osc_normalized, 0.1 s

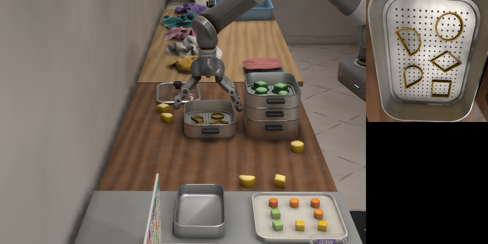R 606 -104 75, 0 0 -100, -99 17 0, 152, tips 0 -106 167, 30 104 170, 0 105 169, -30 104 170. Base. Camera 972 1703 788, -14 -91 -39, -99 16 -2

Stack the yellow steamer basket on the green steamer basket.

[0.002, 0.001, -0.051, 0.000, 0.000, 0.000, -1.00, 0.000, 0.000, 0.000, 0.000, -0.013, 0.010, 0.000, -0.021, 0.009, 0.000, -0.013, 0.010, 0.000, 0.000, 0.000]
